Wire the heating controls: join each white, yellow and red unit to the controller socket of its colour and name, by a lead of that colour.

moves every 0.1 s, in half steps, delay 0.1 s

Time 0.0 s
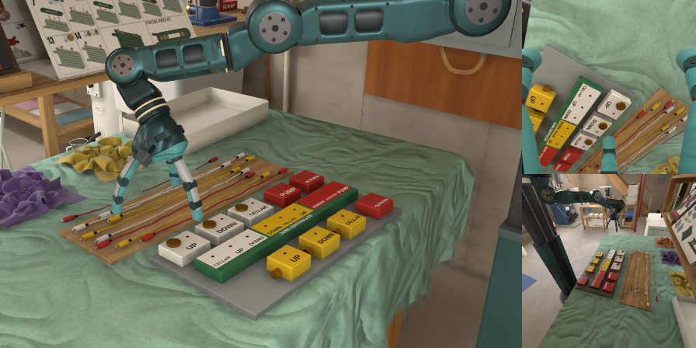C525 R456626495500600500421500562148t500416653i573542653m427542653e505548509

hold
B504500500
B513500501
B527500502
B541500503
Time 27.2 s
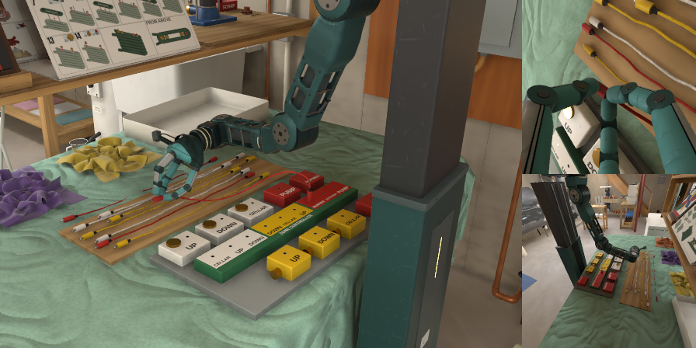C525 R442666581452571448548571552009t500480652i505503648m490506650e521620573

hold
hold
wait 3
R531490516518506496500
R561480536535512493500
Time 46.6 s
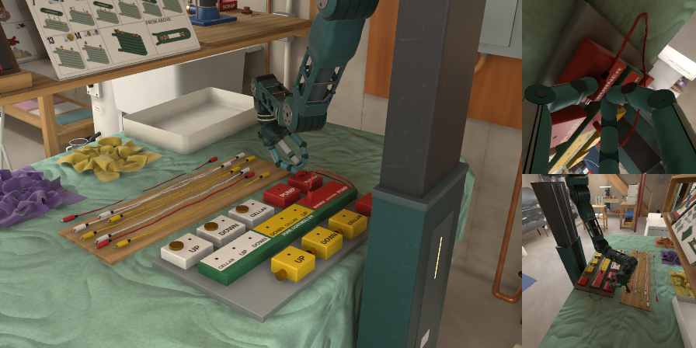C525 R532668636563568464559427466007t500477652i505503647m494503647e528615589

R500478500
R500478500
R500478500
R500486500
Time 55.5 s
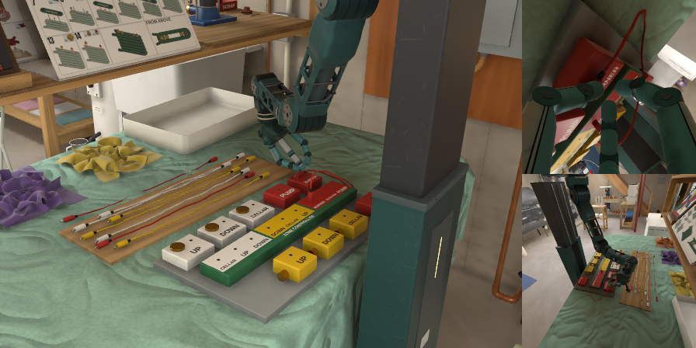C525 R532669636563568464559427466010t500483650i510506651m490506652e528615589

Rt500483501i485491489m515491489
Rt500490502i487493489m513493489
R500500500t500503502
Rt500512502
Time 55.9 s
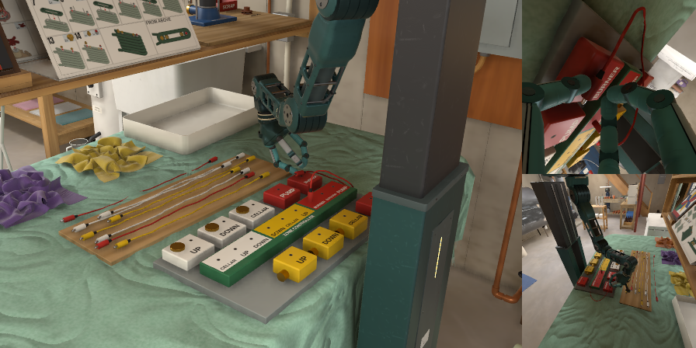C525 R532669636563568464559427466012t500470651i505503647m495503647e528615588

Rt500514502
Rt500508500
Rt500500499
Rt500496499
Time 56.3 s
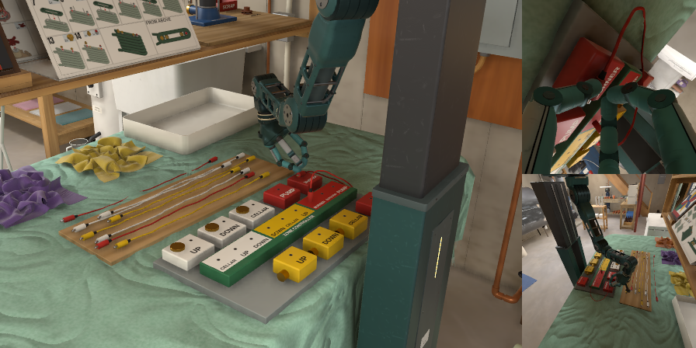C525 R532669636563568464559427466004t500481653i506503647m495503647e528615588

hold
Rt500497500
hold
R500504500
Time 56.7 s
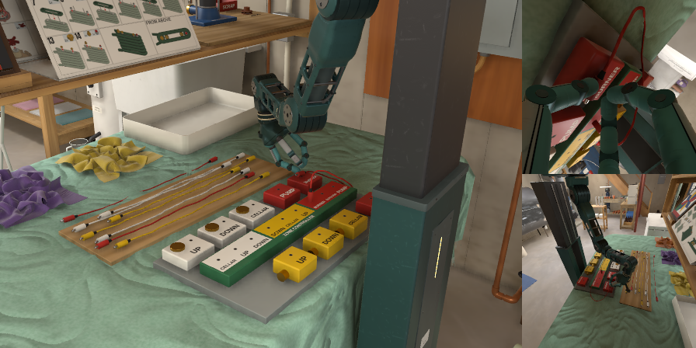C525 R532669636563568464559427466007t500477652i506503647m495503647e528615588

R501508502
R503512500
R503514500
R502512499t500499501
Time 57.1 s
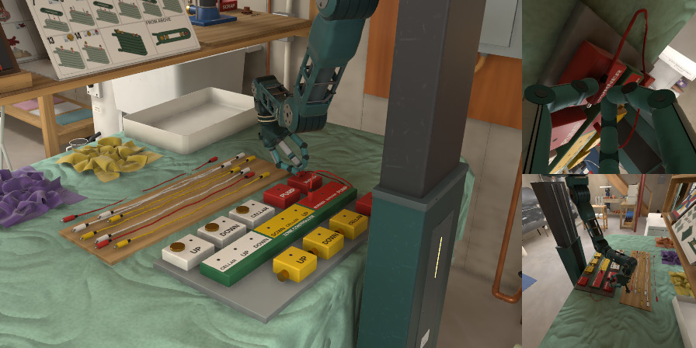C525 R532671636563568464559427466006t500480651i506503647m495503647e528615589

Rt500496502
R503506498t500492503
Rt500488504
Rt500484505
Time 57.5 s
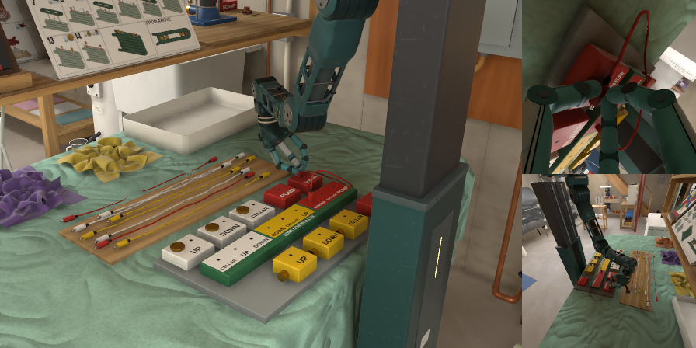C525 R532671636563569464559427466004t500481650i506503647m495503647e528615589

Rt500481506
Rt500478506
R502512499t500477506
R502518499t500475505
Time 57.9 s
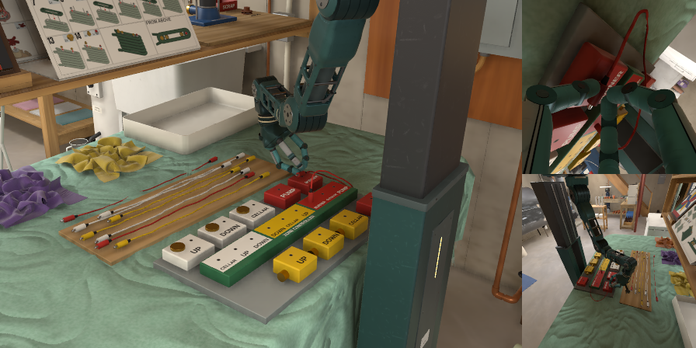C525 R532671636563569464559427465005t500480651i506503647m495503647e528615589

Rt500474505
Rt500472506
R503516500t500469507
Rt500467507
Rt500466507
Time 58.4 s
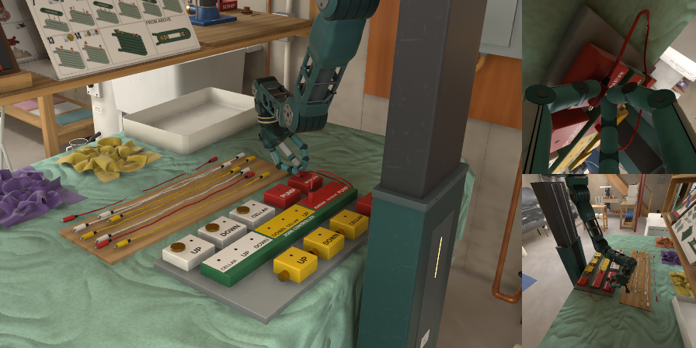C525 R532671636563569464560427465005t500480650i506503647m495503647e528615589

Rt500465507
Rt500464507
R503520500t500464507
R503526500t500463506
hold
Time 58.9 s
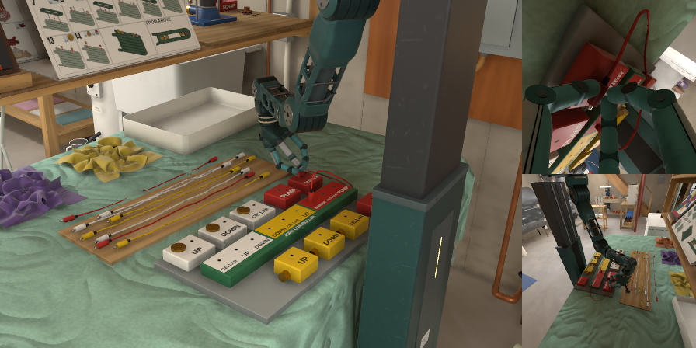C525 R532672635563569464560428465005t500481650i506503647m495503647e528615589

Rt500461507
hold
hold
hold
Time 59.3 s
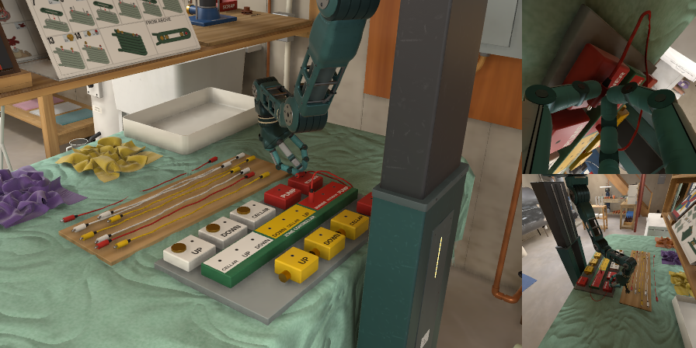C525 R532672635563569464560428465004t500482649i506503647m495503647e528615589

R504520502
R500512503
R498502504
R497502505t500461506
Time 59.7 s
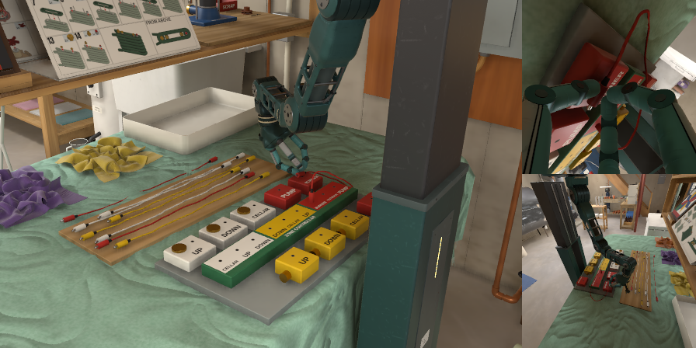C525 R532671635563569464560427466007t500477652i506503647m495503647e528615589

Rt500465505
Rt500470504
Rt500475504
Rt500480504
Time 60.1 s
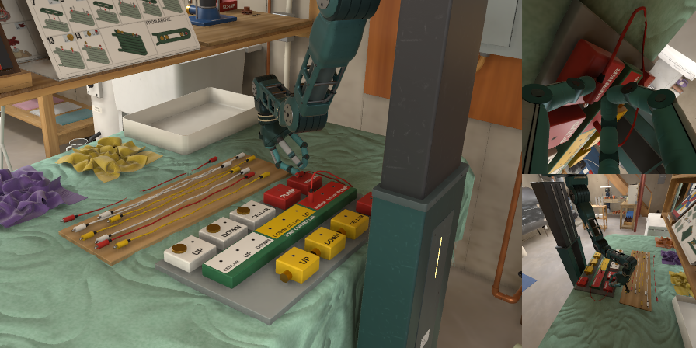C525 R532670635563568464559427466009t500474652i506503647m495503647e528615589

Rt500485504
Rt500489504
R499508506t500502501i509505506m491505506
R499500506t500504501
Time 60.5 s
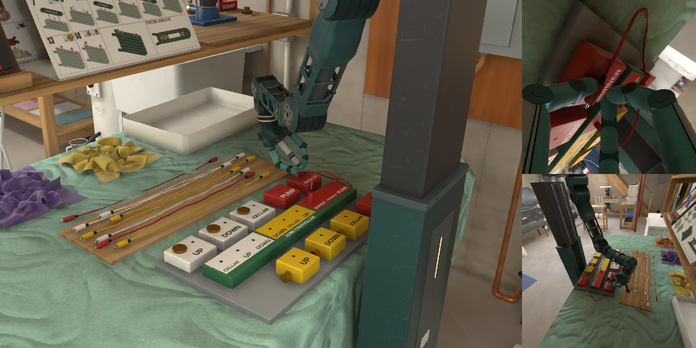C525 R531671636563568464559427466008t500477652i506504648m494503648e528615589

R497488505t500504501i509505505m491505505
R495478504t500505500
R494474502t500502499i499499499m501499499
R487466506t500505497i493496496m507496496
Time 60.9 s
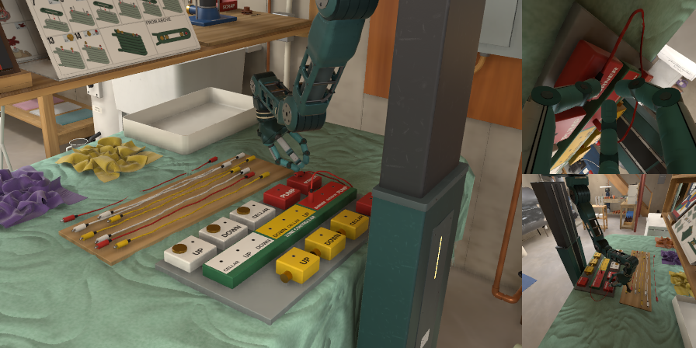C525 R530666637563568464559427466016t500482652i514508652m487508652e527615589

R477460513t500502500i501500500m499500500
R471456518t500501501i502501501m498501501
R470458516
R470456516
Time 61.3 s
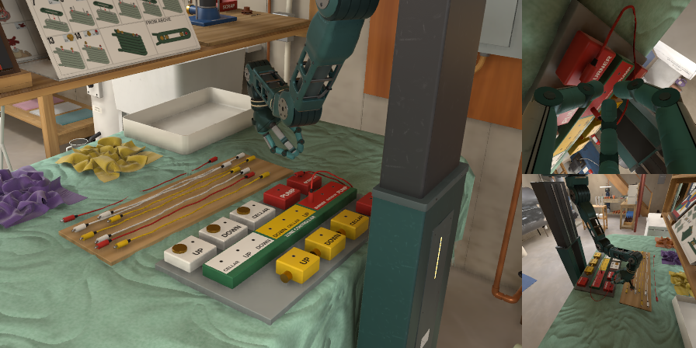C525 R525657640563568464559427466015t500484652i514508652m486508652e524612594

R474460513
R483476508
hold
hold
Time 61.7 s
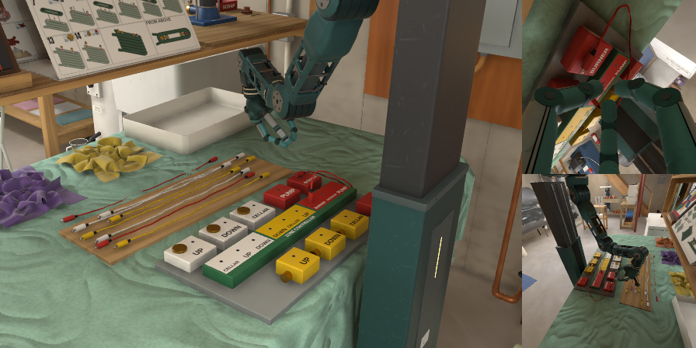C525 R522653642563568464559427466016t500484653i514508652m486508652e522609596

hold
hold
R503490498511492514500t500497500i503502500m497502500
R506478495524482527500t500492500i507504500m493504500
R511478489529472533500
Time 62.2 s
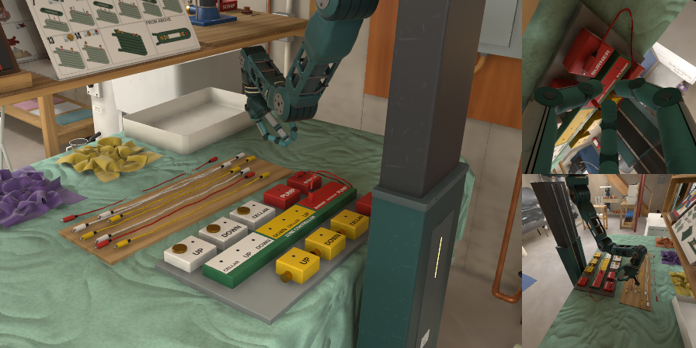C525 R522650642557579477570439464024t500479653i518510652m483510652e525613592

R514484486525468531500
R517492486521464529500
R520498487520460528500
R523506484515458526500
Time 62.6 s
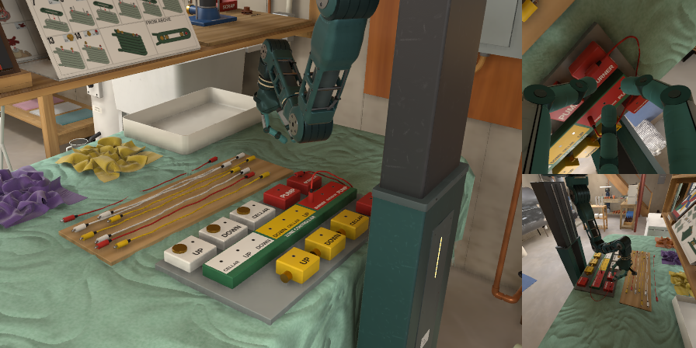C525 R525649640543590501588459475031t500476653i521512652m479512652e533620579

R525510483513458526500
R526516482510458525500
R526524482507458528500
R522536485501462527500
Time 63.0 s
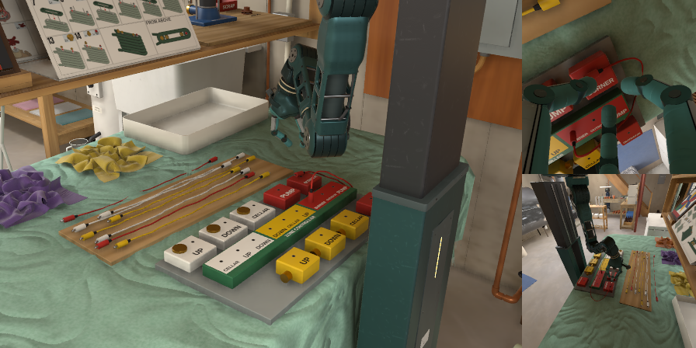C525 R530653636522596519597478502032t500476653i521512652m479512652e540624568

R515542490499472524500
R508532497497484515500
hold
hold
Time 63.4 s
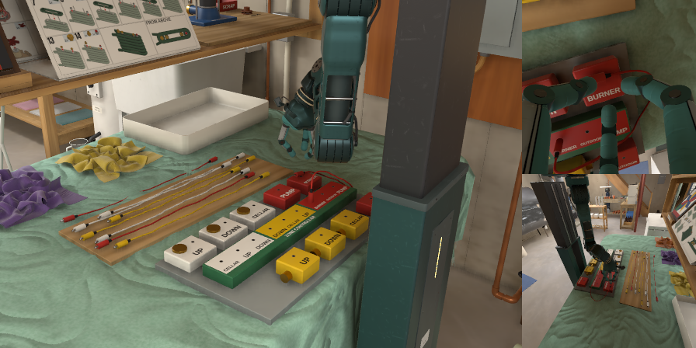C525 R531659635507598520598490515032t500476653i521512652m479512652e542624565

hold
R502500499500500500500t500501500i511506500
Ri517510502
R500500500i518510502
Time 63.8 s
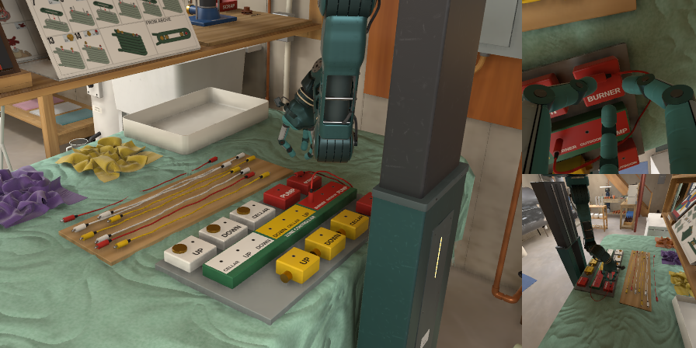C525 R531659635507598520598490515037t500476652i528516653m479512652e543624565

Ri518511501
Ri517510499
Ri515508498
hold
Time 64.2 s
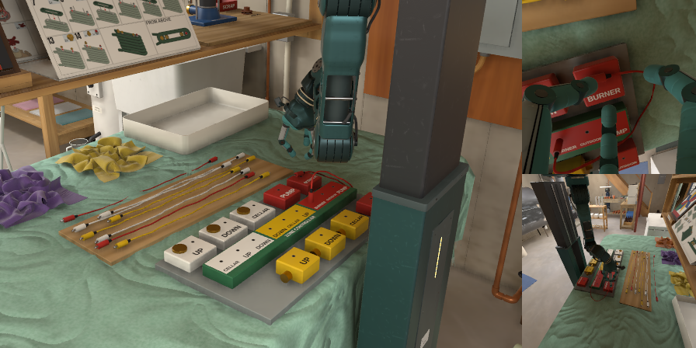C525 R531659635507598520598490515052t500477653i549528653m479512652e543624565

hold
hold
R502526503487520506500
R505550503474536513500
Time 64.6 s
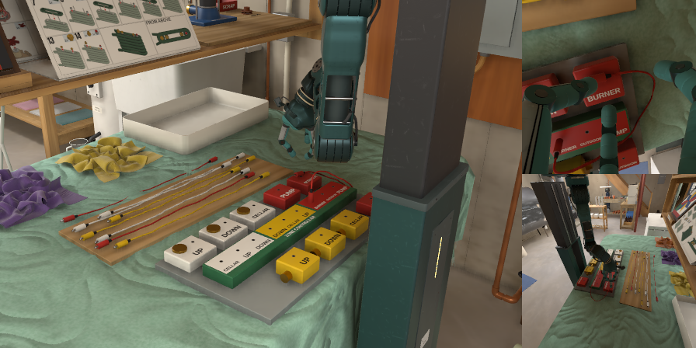C525 R531660635507598516599491511056t500477653i553531652m479512652e543624566

R505558503479530509500
R501550502
R499538498500502500500
R499528498
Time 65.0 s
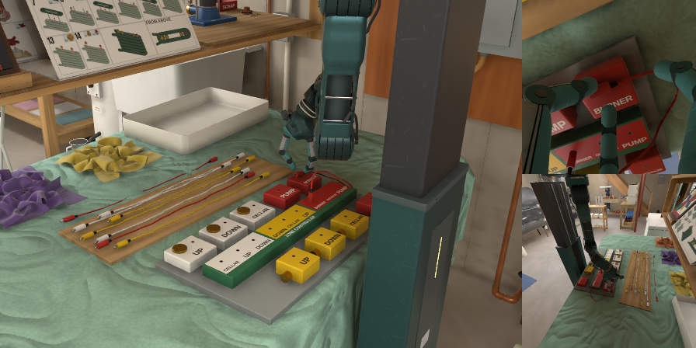C525 R532671635504600506600496498056t500477653i553531652m479512652e543624567

R500518500
R500512500
hold
hold
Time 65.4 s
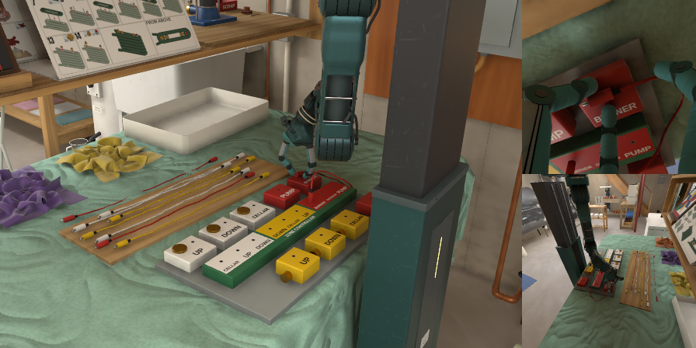C525 R532673635504600506600496498056t500477652i553531652m479512652e543624566

R500504500t500499500m501500500
R500506500
Rt500498501m501499501
hold
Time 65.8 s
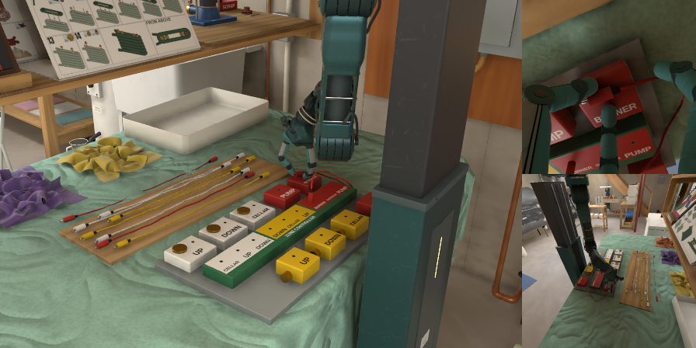C525 R532674635504600507600496498056t500477652i553531652m480512652e543624566

hold
Rt500515500m509495501
R500506500500500500500t500524492m519489490
Rt500522492
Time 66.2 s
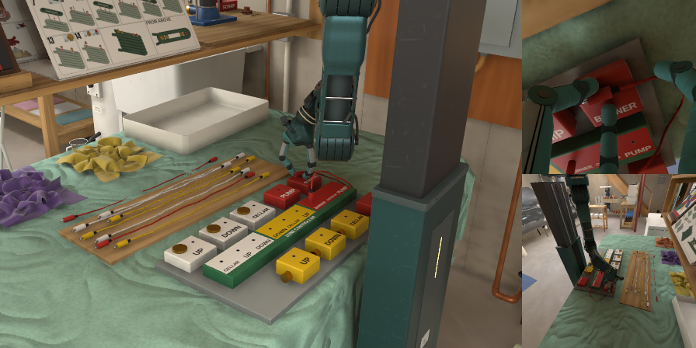C525 R532673635504600506600496498045t500487652i553531652m484509653e543624566

Rt500513493
Rt500510495
Rt500509495m514492492
hold
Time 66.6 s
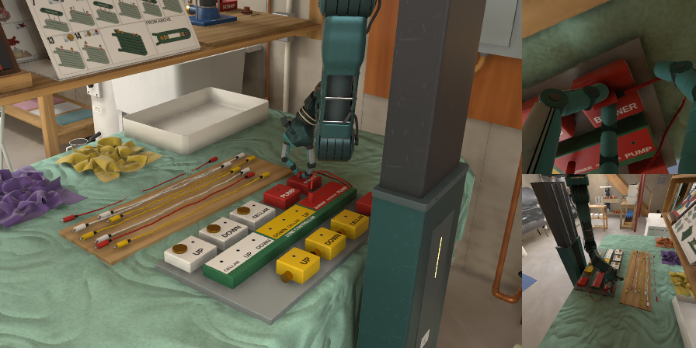C525 R532674635504600506600496498043t500490650i553531652m484509651e543624566

hold
Rt500508496
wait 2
R501486502
R501470502
R500460503
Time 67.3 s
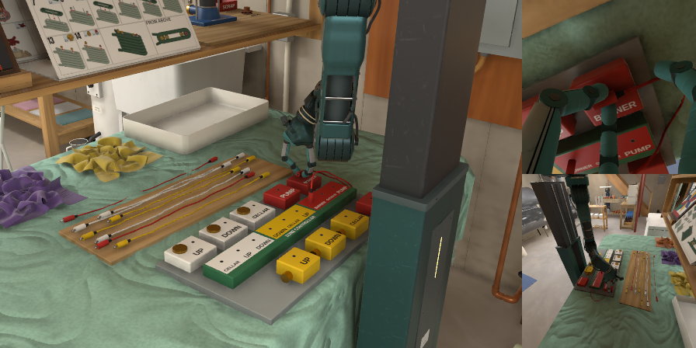C525 R532671635504600506600496498043t500490651i553531652m484509651e543624566

R499458498
R499458498
R500462500
R500476500
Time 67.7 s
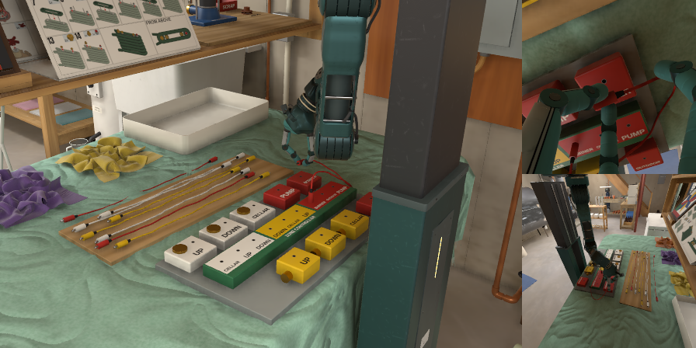C525 R532663635504600507600496498043t500490651i553531652m484509651e543624568

hold
hold
hold
R502484512506520495500
R503470523512540493500
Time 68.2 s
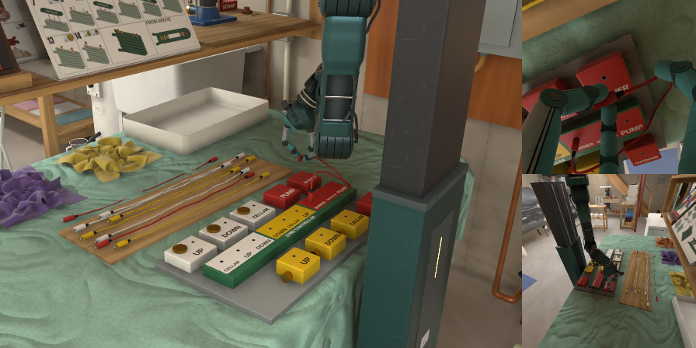C525 R532662635504600507600496497043t500490651i553531652m484509651e543624568

R506476536512550493500
R510492545509552495500
R512506554508552497500
R512514560506552498500
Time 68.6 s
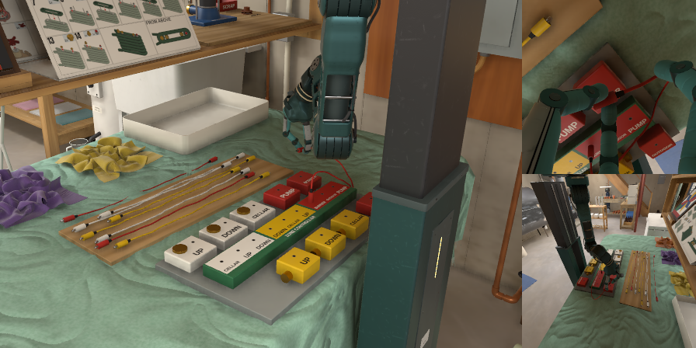C525 R534658643512599511592493461043t500490651i553531652m484509651e542623570

R514520566503552498500
R516524569502552499500
R515528570502552499500
R516534572504552499500
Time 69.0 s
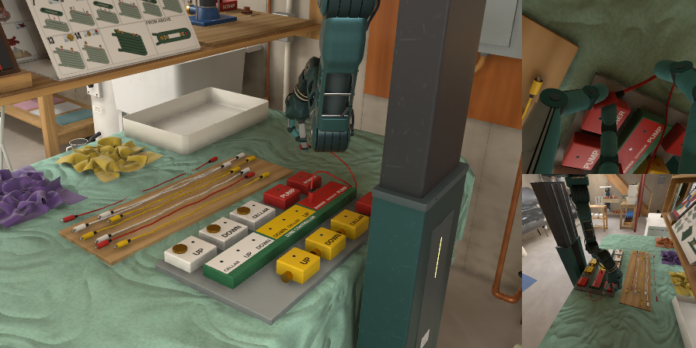C525 R537662657517598506571492430043t500490651i553531652m484509651e541621579

R516540572503552498500
R516548569502550499500
R511552553498542497500
R506552531495530497500
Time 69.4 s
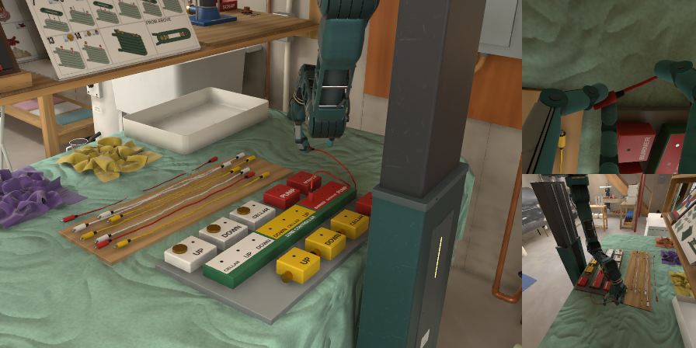C525 R540671671519598500541492409043t500490651i553531652m484509651e540615591

R503534513496516498500
hold
hold
R500500497502500499500
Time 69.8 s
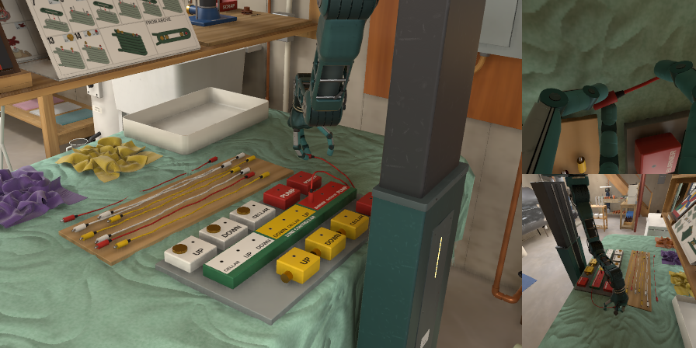C525 R541677674520598496531489406043t500490651i553531652m484509651e539613594

hold
hold
R500520500
R500540500
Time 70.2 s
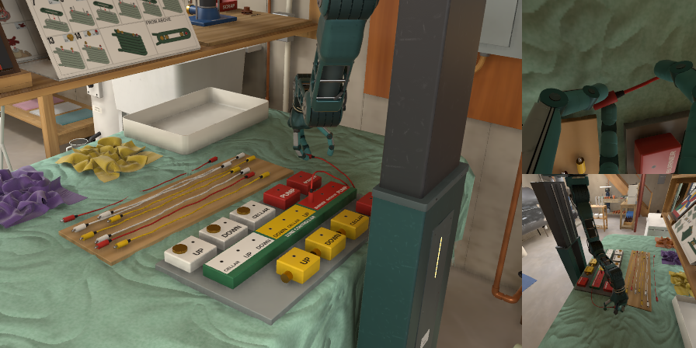C525 R541677674521598496531490406043t500490651i553531652m484509651e539613594

R500540500
R500528500
R500518500
R500512500
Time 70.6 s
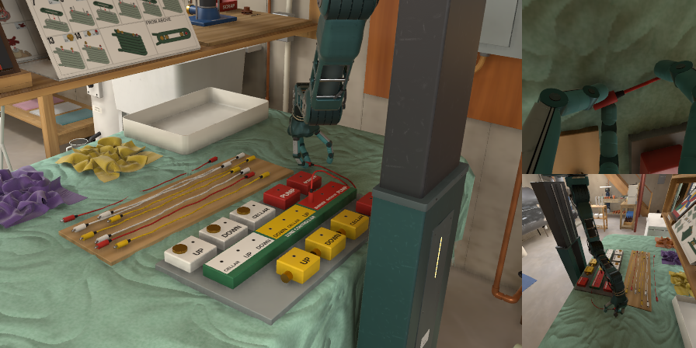C525 R541685674521598496531489406043t500490651i553531652m484509651e539613595

hold
hold
R500500500
hold
Rt500493500m496502500
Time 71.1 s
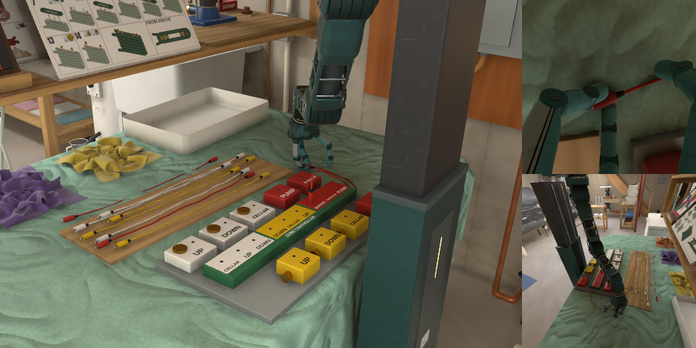C525 R541686674521598496531490406043t500490651i553531652m484509651e539612595

Rt500485499m493504499
Rt500488497m490506499
Rt500489499m493504500
Rt500499502m500500502
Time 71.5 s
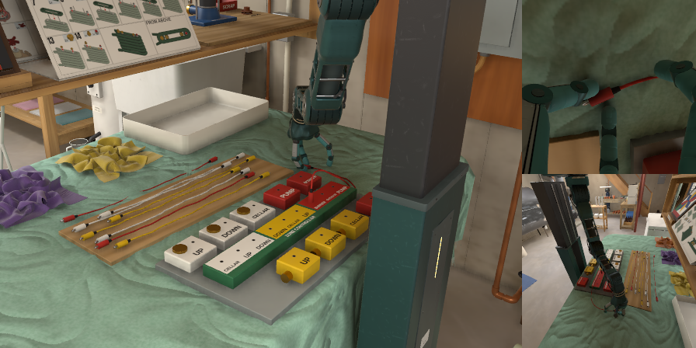C525 R541686674521598496531490406058t500476649i553531652m476514650e539612595

Rt500502503m504498502
Rt500504503m505497502
hold
hold
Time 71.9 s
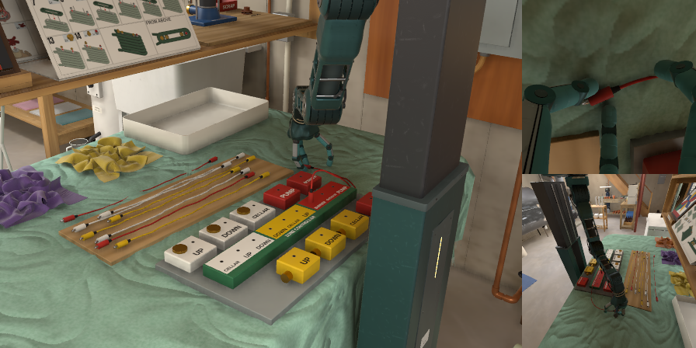C525 R541686674521598496531490406054t500478652i553531652m480512652e539612595

Rm502499500
hold
hold
Rt500499500
R502484499502498503500t500504500i496497500m503498500
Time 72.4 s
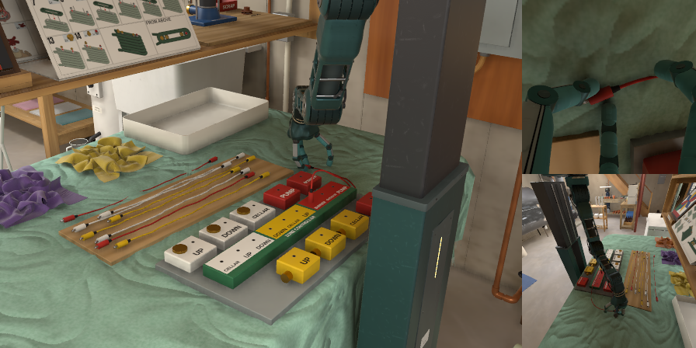C525 R541686674521598496531490406053t500479652i553531652m482510652e539612595

R503446498510492510500t500505500i491495500m504498500
R509412495517482515500i489494500
R515400490523470520500i489494500
R523406487526460523500i489494500
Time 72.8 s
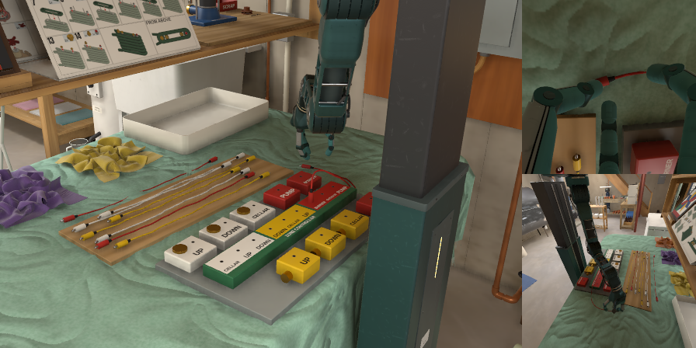C525 R542671674511599509543504410039t500484652i543525652m485508652e543617586

R528424488521454524500i490494500
R531442491517450522500i490494500
R531454494516448523500i490494500
R529462492515450526500i490494500
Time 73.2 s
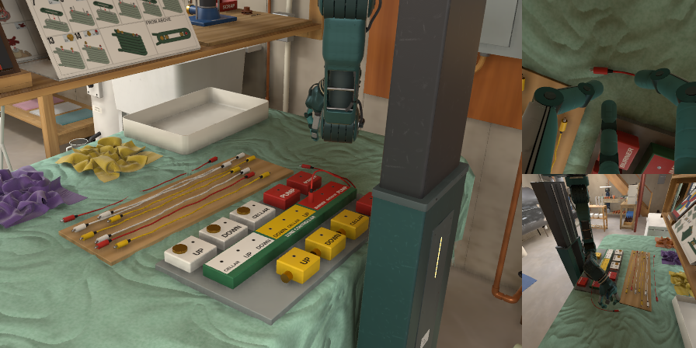C525 R548657672489597523568525431030t500484652i532518652m486508652e550618583

R527470492517452528500i490494500
R525476493516454530500i490494500
R523482494517458535500i490494500
R522486495517466540500t500502499i499499499m502499499
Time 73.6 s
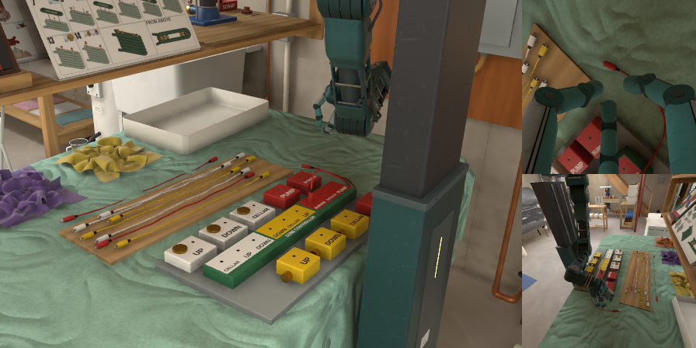C525 R552652670460588527579548461021t500484652i520512653m486508652e560614588

R516494498512476547500t500508497i493496496m510494495
R512498498508484545500t500499500i497498500m500500501
R506498498504492528500t500498501i498499501m498501501
Ri500500502
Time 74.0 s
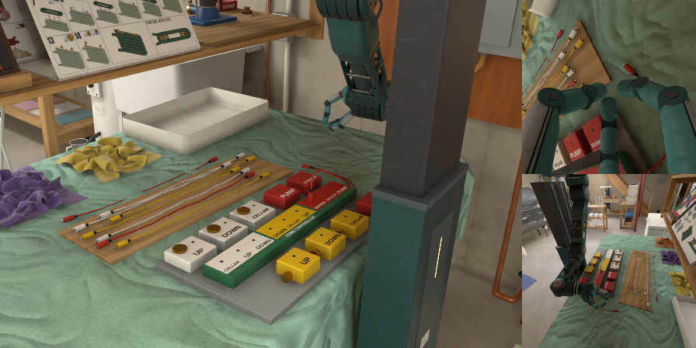C525 R554650670434571526566571474015t500485652i516509652m488507652e570607595

Rt500498501
Ri498499500
hold
Ri498499500
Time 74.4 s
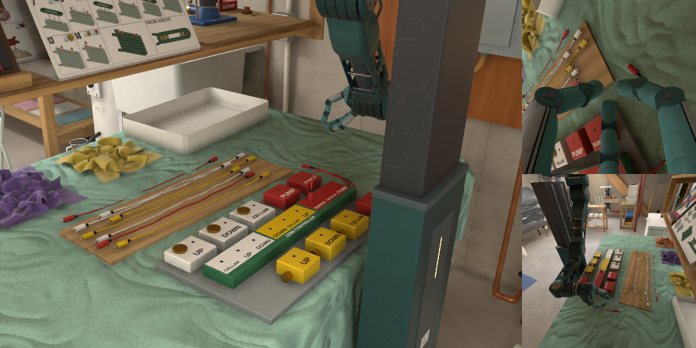C525 R554650669434571526566571474017t500484653i515509652m486508652e570607595

R500506500
R500518500e500518500
R498534501e500536500
R497548500e500546500
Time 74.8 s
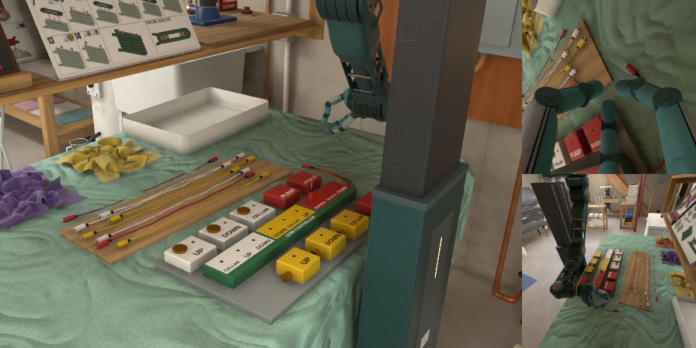C525 R554654669434571526566571474016t500484653i514508652m486508652e570611595

R500554500e502540503
R500550500e502540503
R501544502e501540502
R500538500e500542500
